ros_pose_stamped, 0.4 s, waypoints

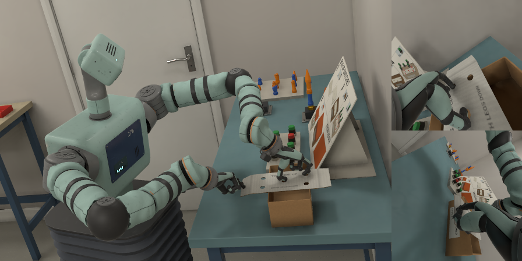R 446 8 79, 36 11 -93, 19 96 19, 0, tips 27 65 80, 25 93 102, 5 33 53. L 584 127 84, 0 -3 -100, -78 -62 2, 30, tips 12 -10 92, 13 -68 91, 6 -37 53. Base. Camera 1001 -1043 823, -48 78 -39, 88 44 -19
right_pose: {position: {x: 0.4461, y: 0.0083, z: 0.0793}, orientation: {x: 0.113, y: 0.975, z: 0.078, w: 0.176}}
right_gripper: {position: 0.0000}
right_thumb: {thumb_x: 0.0273, thumb_y: 0.0654, thumb_z: 0.0796}
right_index: {index_x: 0.0245, index_y: 0.0932, index_z: 0.1020}
right_middle: {middle_x: 0.0046, middle_y: 0.0335, middle_z: 0.0534}
left_pose: {position: {x: 0.5839, y: 0.1273, z: 0.0840}, orientation: {x: 0.900, y: -0.436, z: 0.006, w: 0.014}}
left_gripper: {position: 0.0303}
left_thumb: {thumb_x: 0.0124, thumb_y: -0.0096, thumb_z: 0.0919}
left_index: {index_x: 0.0129, index_y: -0.0680, index_z: 0.0913}
left_middle: {middle_x: 0.0058, middle_y: -0.0370, middle_z: 0.0534}
base: {forward: 0.0000, left: 0.0000, turn_left: 0.000}

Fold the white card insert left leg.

right_pose: {position: {x: 0.4588, y: 0.0114, z: 0.0655}, orientation: {x: 0.110, y: 0.975, z: 0.076, w: 0.175}}
right_thumb: {thumb_x: 0.0272, thumb_y: 0.0654, thumb_z: 0.0796}
right_index: {index_x: 0.0245, index_y: 0.0920, index_z: 0.1021}
right_middle: {middle_x: 0.0045, middle_y: 0.0335, middle_z: 0.0533}
left_pose: {position: {x: 0.5841, y: 0.1274, z: 0.0834}, orientation: {x: 0.900, y: -0.436, z: 0.006, w: 0.015}}
left_gripper: {position: 0.0154}
left_thumb: {thumb_x: 0.0127, thumb_y: -0.0174, thumb_z: 0.0904}
left_index: {index_x: 0.0139, index_y: -0.0600, index_z: 0.0903}
base: {forward: 0.0004, left: -0.0006, turn_left: 0.001}
